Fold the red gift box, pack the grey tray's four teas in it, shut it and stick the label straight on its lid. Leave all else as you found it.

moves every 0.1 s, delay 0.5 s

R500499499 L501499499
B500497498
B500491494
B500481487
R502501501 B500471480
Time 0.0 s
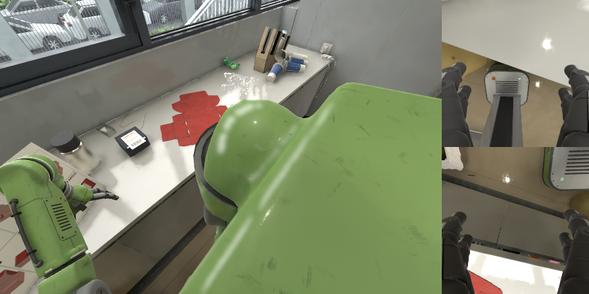C550 R517655352500600500457500410126t518426647i518574647m482574647r482426647e508620281 L394644299500600500542500591126t518574647i518426647m482426647r482574647e434609239 E434550

B500461473
B499454468
L502500502 B499448464
B499443461
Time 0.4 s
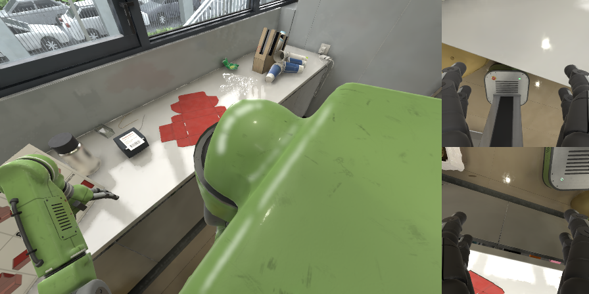C550 R517654353500600500457500410126t518426647i518574647m482574647r482426647e509620283 L395644300500600500542500591126t518574647i518426647m482426647r482574647e435609241 E434550

B499440459
B498439457
B498439457
B499441459
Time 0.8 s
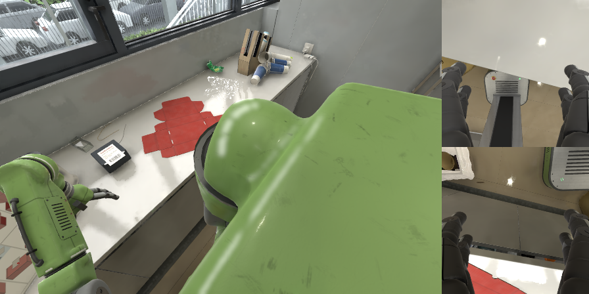C550 R517655352500600500457500410126t518426647i518574647m482574647r482426647e509620281 L395644300500600500542500591126t518574647i518426647m482426647r482574647e435609239 E434550

B499444462
B499449465
B499456469
B500464475
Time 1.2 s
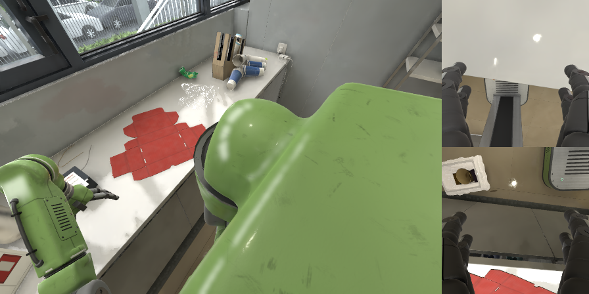C550 R517655352500600500457500410126t518426647i518574647m482574647r482426647e509619281 L395644299500600500542500591126t518574647i518426647m482426647r482574647e435609239 E434550

B500473481
B500483488
B500493495
hold
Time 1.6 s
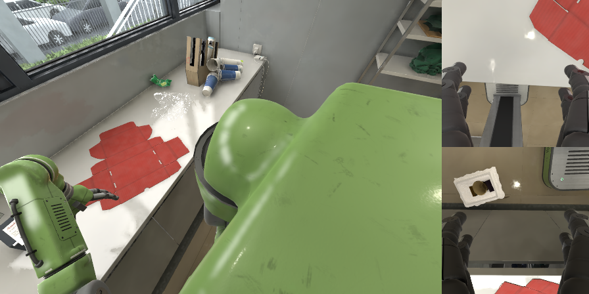C550 R516655352500600499457499410126t518426647i518574647m482574647r482426647e508619279 L394644299500600499542501591126t518574647i518426647m482426647r482574647e434609238 E434550

hold
hold
hold
hold
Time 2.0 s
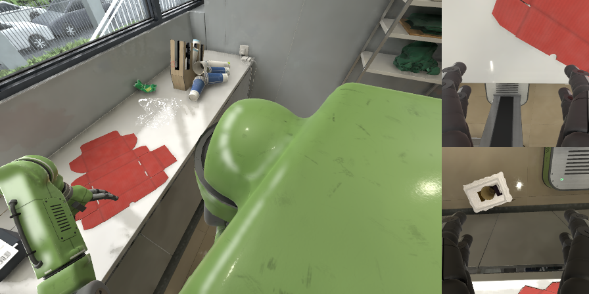C550 R516655351500600499457499410126t518426647i518574647m482574647r482426647e508619279 L394644298500600499542501591126t518574647i518426647m482426647r482574647e433609237 E434550

E509502
L500499498 E532506
E565512
E595518
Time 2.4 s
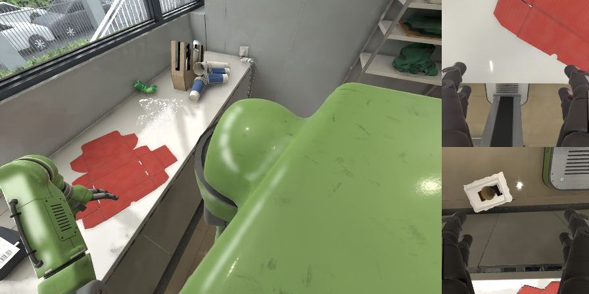C550 R517654353500600500457500410126t518426647i518574647m482574647r482426647e509620282 L395644300500600500542500591126t518574647i518426647m482426647r482574647e435609240 E434550

E609520
E601519
E572513
hold
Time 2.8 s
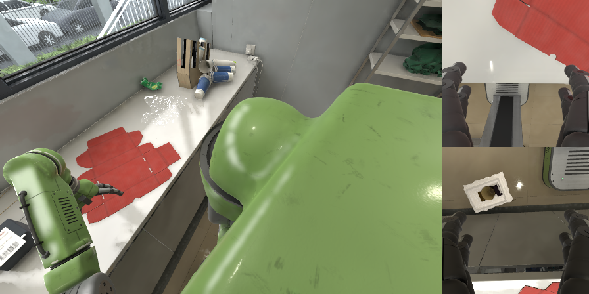C551 R528654350500600500449500414126t518426647i518574647m482574647r482426647e513619280 L402644309500600500551500586126t518574647i518426647m482426647r482574647e435609246 E440551

hold
hold
hold
hold
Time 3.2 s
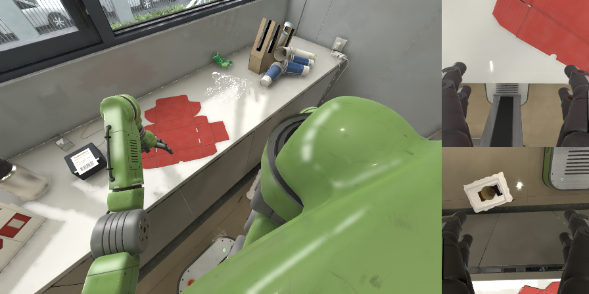C556 R574653329500600500419500442126t518426647i518574647m482574647r482426647e532618271 L441642343500600500581500558126t518574647i518426647m482426647r482574647e447607271 E464555

hold
hold
E508499
E529496
E559491
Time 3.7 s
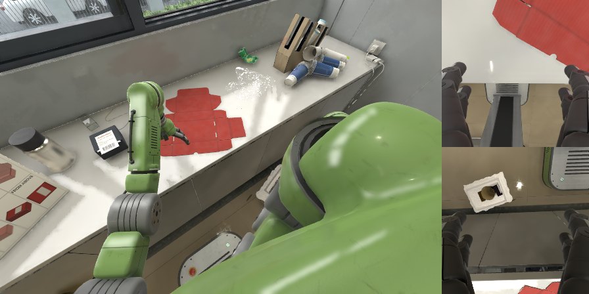C556 R580653325500600500415500447126t518426647i518574647m482574647r482426647e534617269 L448642346500600500585500553126t518574647i518426647m482426647r482574647e449607274 E467556

E592486
E621482
E645479
E660476
R499499499 E667475
E663475
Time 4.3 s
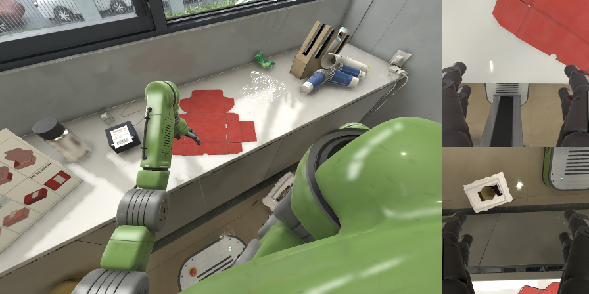C555 R595653308500600500407500463126t518426647i518574647m482574647r482426647e540618261 L470643353500600500593500537126t518574647i518426647m482426647r482574647e458607282 E478554

E652477
E631480
E604485
E570490
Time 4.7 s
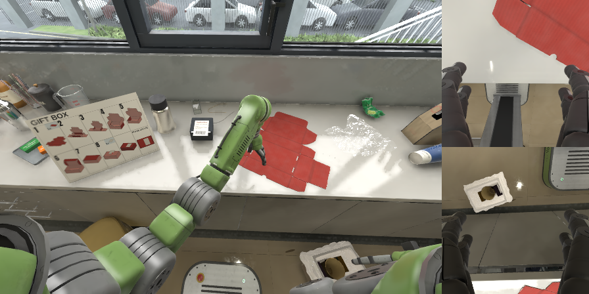C549 R621655235500600500403500525126t518426647i518574647m482574647r482426647e550620230 L546644345500600500597500476126t518574647i518426647m482426647r482574647e494609295 E513549

hold
hold
hold
hold
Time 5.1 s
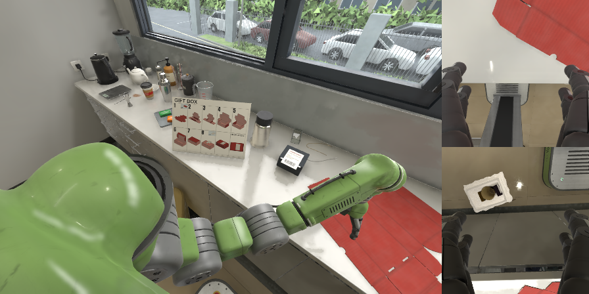C544 R604657166500600500433500574126t518426647i518574647m482574647r482426647e541622201 L601646299500600500568500426126t518574647i518426647m482426647r482574647e531611285 E547544

hold
hold
hold
B502498500
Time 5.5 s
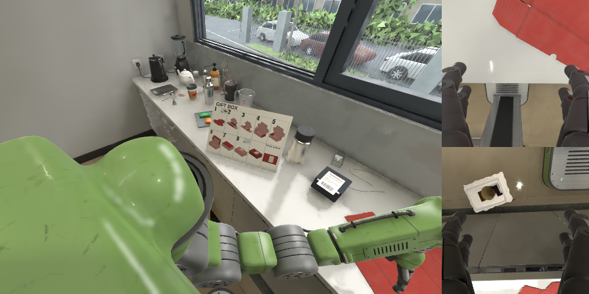C543 R594657152500600500443500582126t518426647i518574647m482574647r482426647e537622195 L610647284500600500557500418126t518574647i518426647m482426647r482574647e538611280 E554543

B506490500
B513478500
B521465501
B527456501
B531449501
B534444501
B535443501
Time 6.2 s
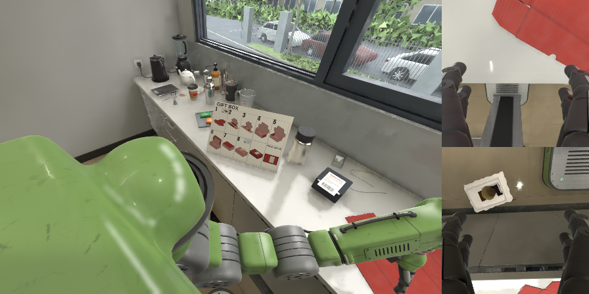C543 R595656152500600500443500582126t518426647i518574647m482574647r482426647e540622193 L611646284500600500557500418126t518574647i518426647m482426647r482574647e541611278 E554543

B534444501
B531449500
B527456501
B521466501
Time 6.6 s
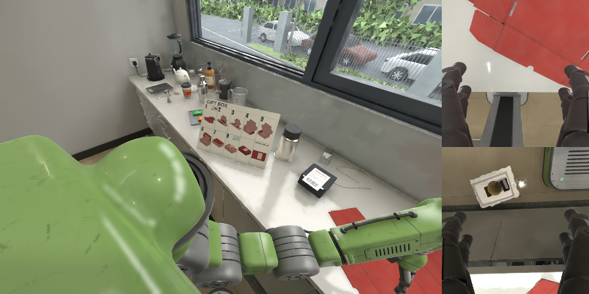C543 R594657152500600500443500582126t518426647i518574647m482574647r482426647e540622194 L610647284500600500557500418126t518574647i518426647m482426647r482574647e541611279 E554543

B514476500
B507488500
hold
hold
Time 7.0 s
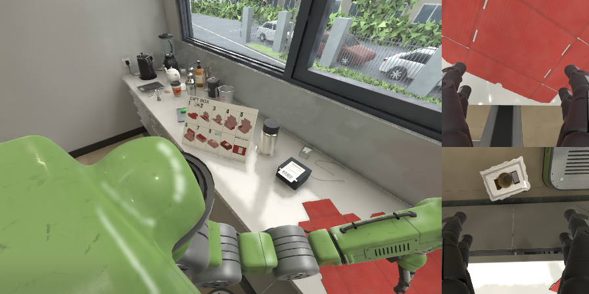C543 R594657152500600500443500582126t518426647i518574647m482574647r482426647e538622195 L609647284500600500557500418126t518574647i518426647m482426647r482574647e539611280 E554543

hold
hold
hold
hold
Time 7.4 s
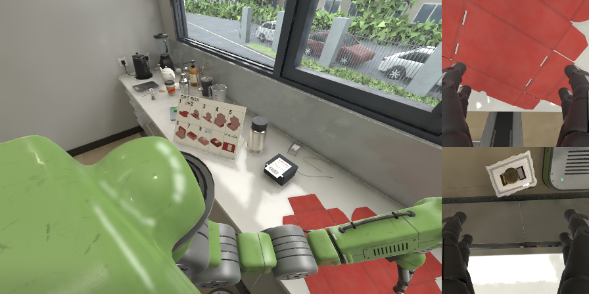C543 R593657153499600500443499582126t518426647i518574647m482574647r482426647e534622196 L608647285500600500557501418126t518574647i518426647m482426647r482574647e535611281 E554543

hold
hold
hold
hold
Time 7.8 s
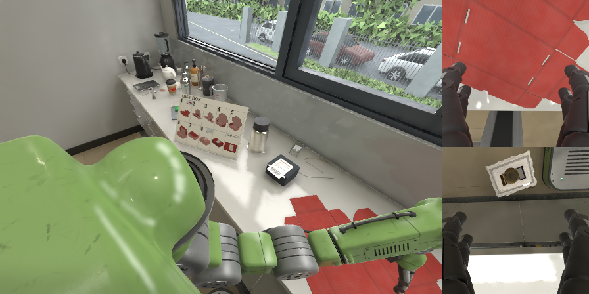C543 R595657152500600500443500582126t518426647i518574647m482574647r482426647e537622194 L610647284500600500557500418126t518574647i518426647m482426647r482574647e539611280 E554543

E495501
E475506
E444514
E409522
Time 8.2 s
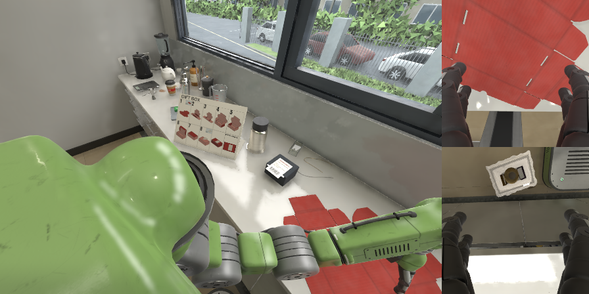C543 R594657152500600500443500582126t518426647i518574647m482574647r482426647e537622195 L610647284500600500557500418126t518574647i518426647m482426647r482574647e538611280 E554543

E379530
E363534
E362534
E377530
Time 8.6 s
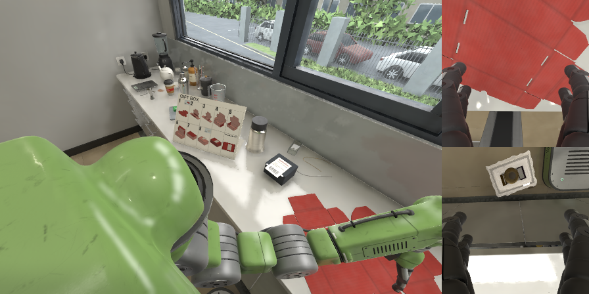C544 R598657156500600500440500580126t518426647i518574647m482574647r482426647e538622197 L607647289500600500561500421126t518574647i518426647m482426647r482574647e535611282 E552544

E405523
E442514
hold
hold
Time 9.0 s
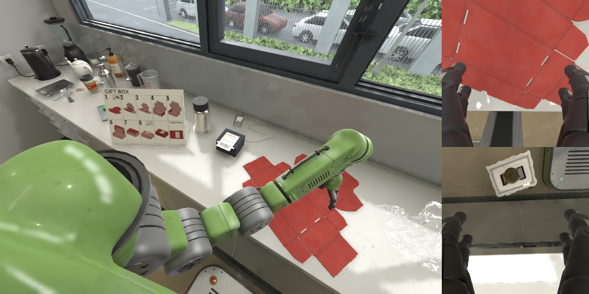C550 R620654212500600500410500543126t518426647i518574647m482574647r482426647e549619220 L567644334500600500591500457126t518574647i518426647m482426647r482574647e507609295 E524550

hold
hold
hold
hold
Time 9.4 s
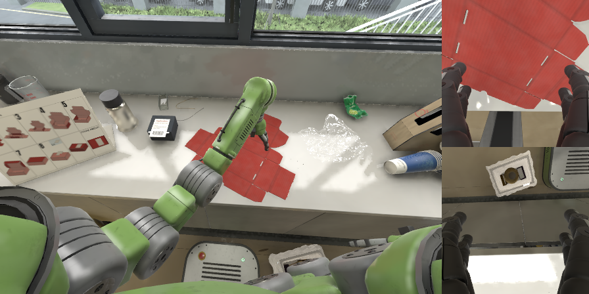C556 R618653261500600500400500505126t518426647i518574647m482574647r482426647e549618242 L523642354500600500600500495126t518574647i518426647m482426647r482574647e482607295 E502556

R499498499 L499498499
R499493499e500494500 L499493499e500494500
R499486499e500486500 L499486499e500486500
R499480499e501481500 L499480499e500481500
R499481499e501482500 L499481498e500482500
R499487499e501488500 L499487499e500488500
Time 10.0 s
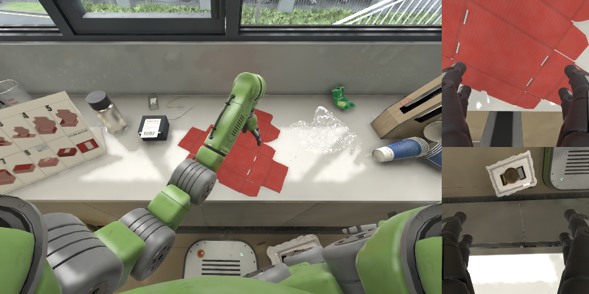C556 R617652263500600500400500503126t518426647i518574647m482574647r482426647e548617243 L520642355500600500600500497126t518574647i518426647m482426647r482574647e481607294 E501556

hold
hold
hold
hold
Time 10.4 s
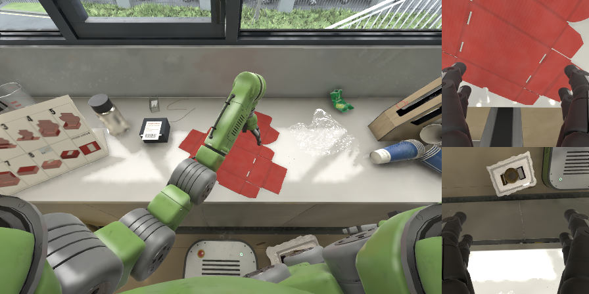C556 R617652263500600500400500503126t518426647i518574647m482574647r482426647e548617243 L520642355500600500600500497126t518574647i518426647m482426647r482574647e481607294 E501556

hold
hold
hold
hold
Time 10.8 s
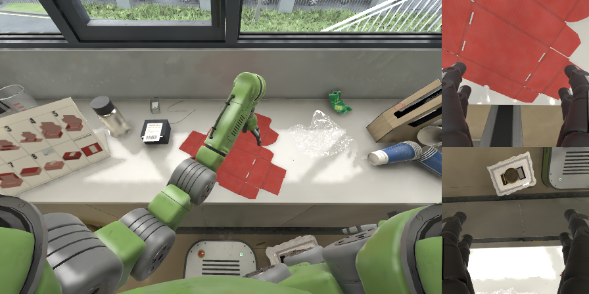C556 R617652263500600500400500503126t518426647i518574647m482574647r482426647e548617243 L520642355500600500600500497126t518574647i518426647m482426647r482574647e481607294 E501556

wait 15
R496502522500503500500t500505500i500495500m500495500r500505500 L487505492500483500500t500494500i500506500m500506500r500494500
R493505545500506500500t500511500i500489500m500489500r500511500 L476512486500465500500t500489500i500511500m500511500r500489500e483511484
R491506557500507500500t500511500i500489500m500489500r500511500e513503509 L469516483500456500500t500488500i500512500m500512500r500488500e478511478
R490506557501507500500t500509499i500489499m500489499r500511499e514500512 L469515484500455500500t500491500i500511500m500511500r500489500e479508478
R488506556501507500500t500507500i500489500m500489500r500511500e513499514 L470516484500456500500t500494500i500511500m500511500r500489500e480509479
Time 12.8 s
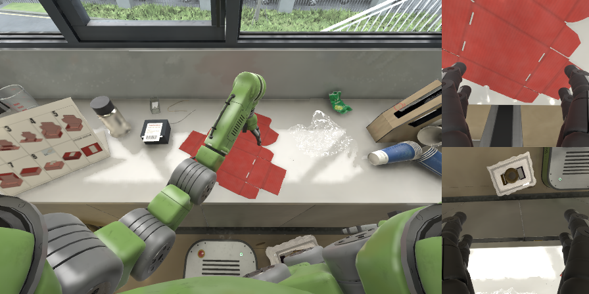C556 R617652263500600500400500503126t518426647i518574647m482574647r482426647e548617243 L520642355500600500600500497126t518574647i518426647m482426647r482574647e481607294 E501556

R484507555501507499500t500505500i500489500m500489500r500511500e511499516 L471516484499456500500t500495500i500511500m500511500r500489500e481508479
R477506553501507499500t500506500i500488500m500488500r500512500e506499514 L471515484499456500500t500495500i500511500m500511500r500489500
R470507549502507500500t500507500i500490500m500490500r500510500e502501513 L470515484499456501500t500493500i500511498m500511498r500489498
R463507544502507500500t500508500i500496500m500496500r500504500e498505511 L469517483499456501500t500492499i500511493m500511493r500489493
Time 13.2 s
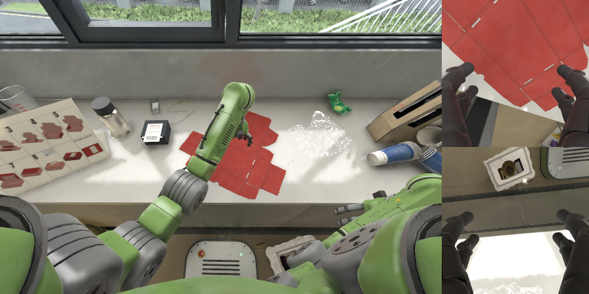C556 R615657284499600499401499512107t518439647i518561647m482561647r482439647e553620246 L510649349500600501587500549105t518561647i518439647m482439647r482561647e473613286 E501556

R458505540502507500500t500508500i500497500m500497500r500503500e496504509 L470515484499456500500t500492500i500512488m500512488r500488488
R453505536501506500500t500500501i500493500m500493500r500507500e494504508 L470515484498456499500t500491498i500512486m500512486r500488486
R451505533501505500500t500512499i500474496m500474496r500526496 L470515484496456498500t500491494i500504493m500504493r500496493
R449506530501505500500t500502500i500501500m500501500r500499500 L470516484495456497500t500491491i500503495m500503495r500497495
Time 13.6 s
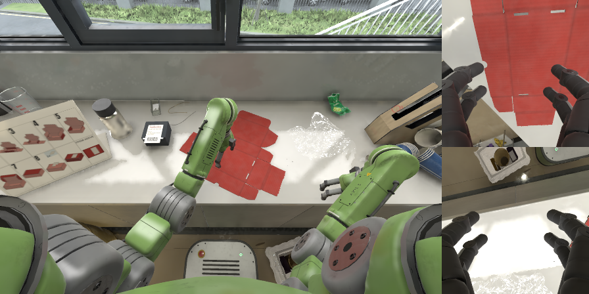C556 R607661305499600498402500522085t518447647i518547647m482547647r482453647e556620252 L498657343500600500542500591085t518554647i518453646m482453646r482547646e465620278 E501556

R448505527501505500500t500506499i500495499m500495499r500505499 L471515485496456497500t500491488
R446505524501505501500t500497500i500514501m500514501r500487501 L471516484496456497500t500490493i500504498m500504498r500496498
R446505523501504501500i500508500m500508500 L471516484496457496500t500488499i500515494m500515494r500485494
R445505522501504501500t500498500 L470516483495456496500t500502502i500500499m500500499r500500499
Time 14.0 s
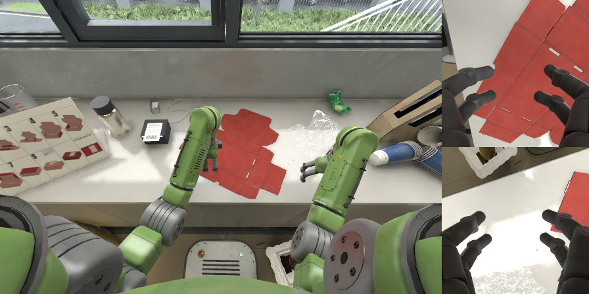C556 R589661321500600499405501530068t518453647i518537646m482537646r482463646e555619256 L486660337503600498480502598058t518542644i518468633m482468633r482532633e459625271 E501556

R444505521501504501500r500496500 L470515484495456496500t500502496i500496501m500496501r500504501
R444505521501504501500 L470516484496456497500
R445505521501504501500 L473515485496459497500
R445505521501504501500 L483509489497474498500
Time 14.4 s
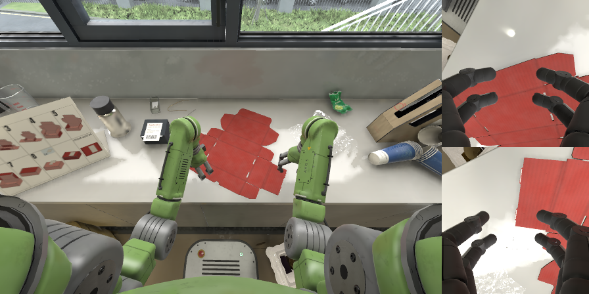C556 R569663332501600499407501537069t518456647i518541646m482541646r482459646e552622260 L474666331510599497427510568041t518529635i518472630m482472630r482528630e453631262 E501556

R445505520501504501500 L494503496498490500500
R445505521501504501500e482498523 Le500479493
R449505519501504501500 Le500479493
R467503512 Le500479492
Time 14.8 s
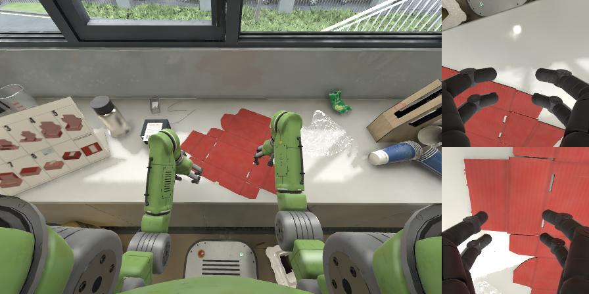C556 R547666341501600499409501542072t518456647i518544646m482544646r482456646e547625268 L463673325517599499402517513046t518531631i518469630m482469630r482531630e450639254 E501556

R486500504 Le500480492
L500499498
hold
Le499480492
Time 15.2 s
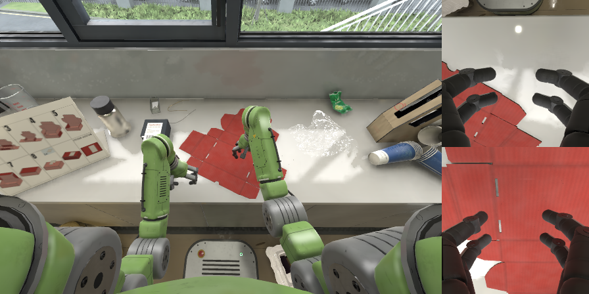C556 R525668350501600499412501547072t518456647i518544646m482544646r482456646e540624277 L461674324517599499402517504046t518531631i518469631m482469631r482531631e449640253 E501556

hold
R501499500 Le499480492
Le499481492
R501499499 Le499481492
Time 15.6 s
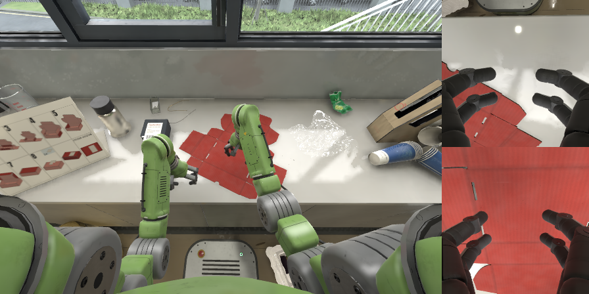C556 R521668351500600500412500548072t518456647i518544646m482544646r482456646e539624279 L461674324517599499402517504046t518531631i518469631m482469631r482531631e449640252 E501556

Le499481492
Le499481492
Le499480492
hold
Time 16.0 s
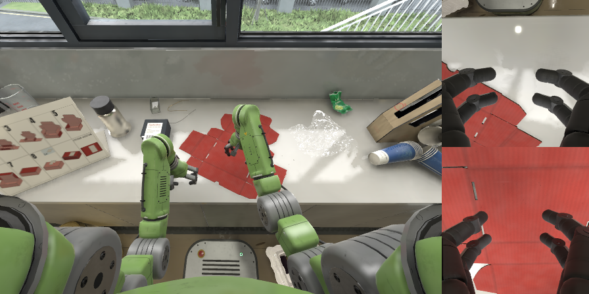C556 R522668351500600500412500548072t518456647i518544646m482544646r482456646e539624279 L461674324517599499402517504046t518531631i518469631m482469631r482531631e449640252 E501556

hold
R498516496500501500500
R497531494
R497533495
R498522498501499500500
R498511498501495500500
R496504497500492500500
R494503496500490500500
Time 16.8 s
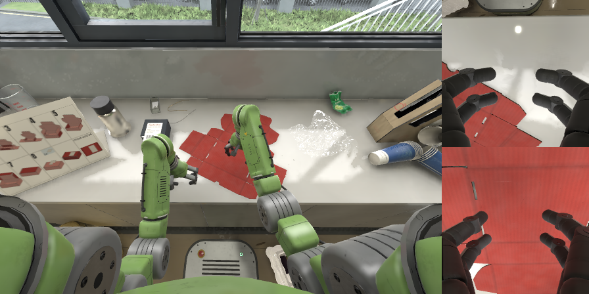C556 R521673351500600500412500548072t518456647i518544646m482544646r482456646e539627277 L461674324517599499402517504046t518531631i518469631m482469631r482531631e449640253 E501556

R493503497500489500500i500501501m500501501r500502501
R494503497499488500500r500503501
R494503496499488500500r500505501
R493503496499489500500r500506500
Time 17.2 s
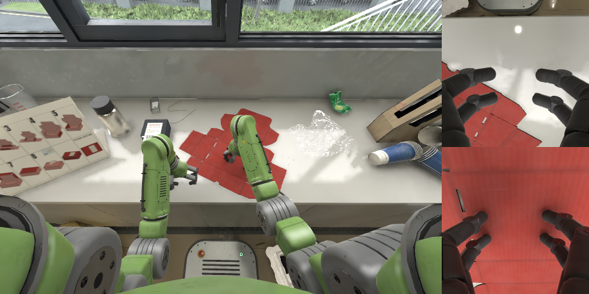C556 R520680350500600500411500545072t518456647i518544646m482544646r482454646e539629276 L461674324517599499402517504046t518531631i518469631m482469631r482531631e449640253 E501556

R493504496499489500500m500502500r500506500
R493504496499488500500i500502501r500506500
R494504495500488500500r500505500
R493504495500489500500
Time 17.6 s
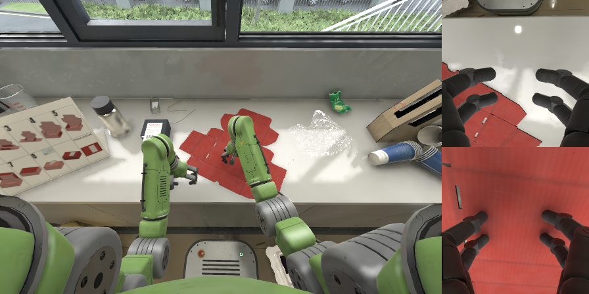C556 R518680350500600500405500531072t518456647i518544646m482543647r482452647e538629276 L461674324517599499402517504046t518531631i518469631m482469631r482531631e449640253 E501556

R494504495499490499500
R496504496499493499500i500504500m500499500
hold
Rr500500501
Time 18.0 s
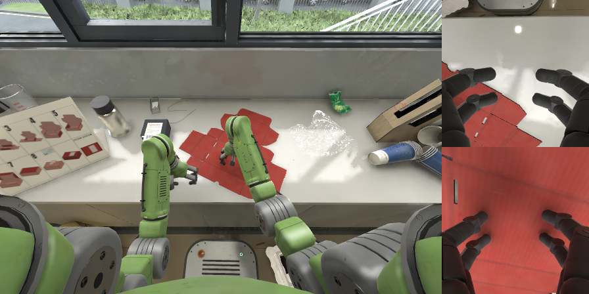C556 R515680350500600501401500516072t518456647i518543647m482544647r482455646e537629276 L461674324517599499402517504046t518531631i518469631m482469631r482531631e449640253 E501556

Ri500505501r500499501
R500502497i500505501 L501500503501500500500t500499500i500503500m500503500r500497500
R500494497i500505501r500499500 L504500521502500501500t500496500i500505500m500505500r500495500
R500486498i500505500r500498500 L507499541504499502500i500505500m500505500r500495500e502496533
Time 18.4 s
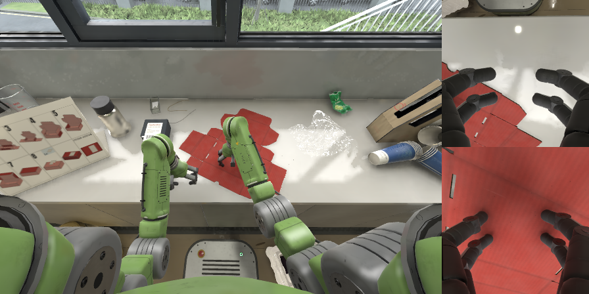C556 R513680349500600501400500505071t518456647i518542646m482545647r482458646e537628276 L461674324517599499402517504046t518531631i518469631m482469631r482531631e449640253 E501556

R500486500i500501500 L509499552505499503500t500495500i500505500m500505500r500495500e503493542
Ri500498500 L510499554506499503500t500497499i500503499m500503499r500497499e505493542
Ri500497500 L510499553506500503500t500492497i500511495m500511495r500489495
L509497553506500503500t500501500i500501500m500501500r500499500
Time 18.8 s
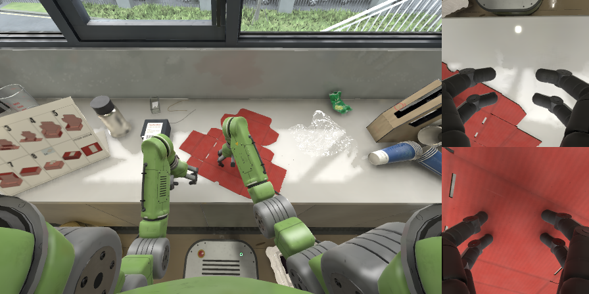C556 R513680349500600500400500505073t518456647i518544647m482544647r482458647e537628276 L461674325517599500402517504045t518531631i518470631m482470631r482530631e450640256 E501556

L509498554506499503500t500497499i500507498m500507498r500492498
L510499553506499503500t500502502i500495503m500495503r500505503
L510499553506499503500r500504502
L509498554507500503500i500495502m500495502
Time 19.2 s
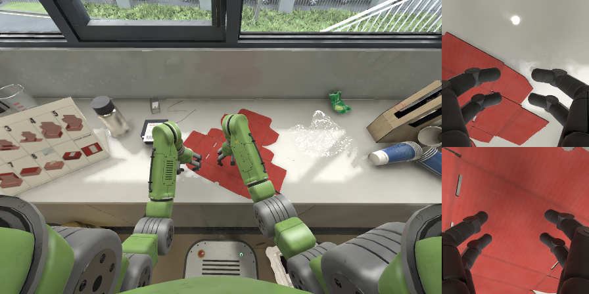C556 R513676348500600500400500505075t518456647i518546647m482544647r482456647e537627276 L465674346513599505401513504034t518525630i518475630m482475630r482525630e452637272 E501556

L509498553507500503500
L509498553507499503500
L510498553506499503500
L509501552506499503500
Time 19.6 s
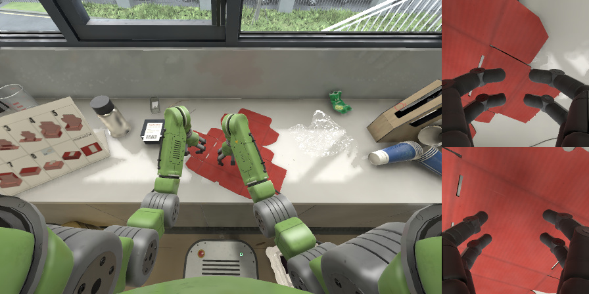C556 R513676348500600500400500505073t518456647i518545647m482544647r482456647e537627276 L469674368509599511400508504028t518523630i518479629m482479629r482521629e455631289 E501556

L508512543506500503500
L506523532505500502500
L503523516
L500514504
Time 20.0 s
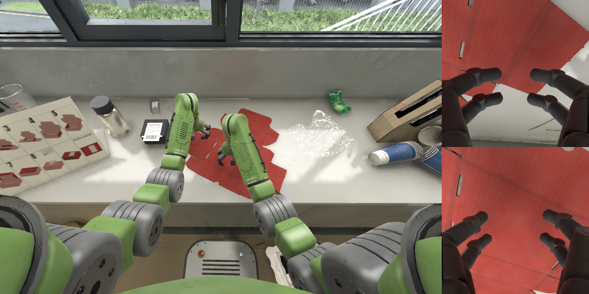C556 R513676348500600500400500505073t518456647i518545647m482544647r482456647e537627276 L473674390504598518400504504033t518524631i518476631m482476631r482524631e459620305 E501556

L494508489
L489502479
L486501472
L485501471
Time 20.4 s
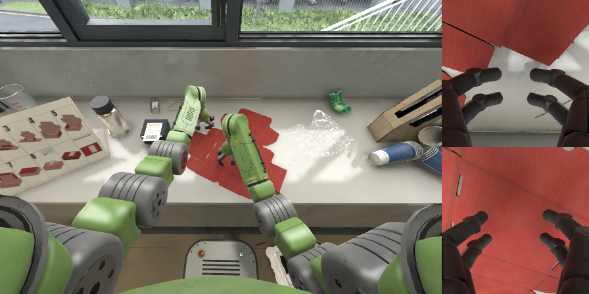C556 R513676348500600500400500505073t518456647i518545647m482544647r482456647e537627275 L476680407501597523400500504033t518524631i518476631m482476631r482524631e462604317 E501556

L486501472
L487501472t500501500
L488501471
L489501470
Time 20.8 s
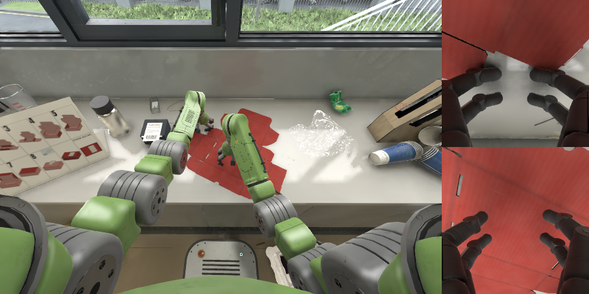C556 R513676348500600500400500505073t518456647i518545647m482544647r482456647e537627275 L473683402501597525400500504032t518524631i518476631m482476631r482524631e460616309 E501556

L490501470
L491501470
L492501471t500501501
L493501470
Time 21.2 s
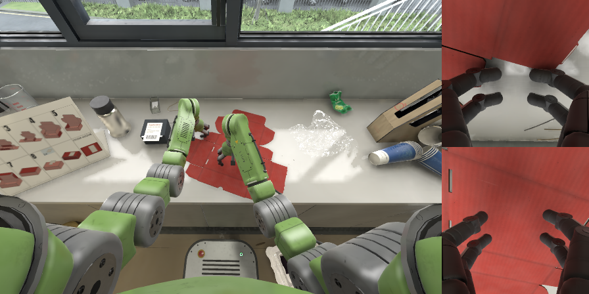C556 R513676348500600500400500505073t518456647i518545647m482544647r482456647e537627276 L468683392501597525400500504032t518524630i518476631m482476631r482524631e456627298 E501556

L493501470
L494501471
L496501481
L499501492
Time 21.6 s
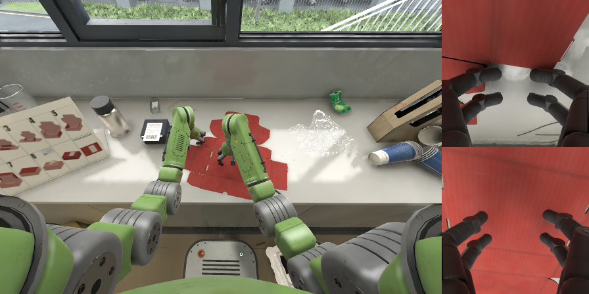C556 R513676348500600500400500505073t518456647i518545647m482544647r482456647e537627276 L463683380501597525400500504032t518524630i518476631m482476631r482524631e454634287 E501556

hold
hold
R511500491 L502487493499500499500t500507501i500493500m500494500r500506500
R521501483500501500500 L505476484498500499500t500510501i500491500m500493500r500507500
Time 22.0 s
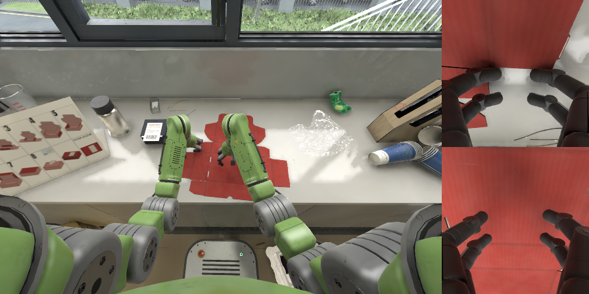C556 R513676348500600500400500505073t518456647i518545647m482544647r482456647e537627276 L461683369501597525400500504033t518524630i518476631m482476631r482524631e453638278 E501556

R527501478500502501500 L509477471495501499500t500507500i500493500
R525502480500503500500 L512490460492502498500t500501499i500498500
R517507487 L513497454491502497500
R506512496 L513500453491502497500
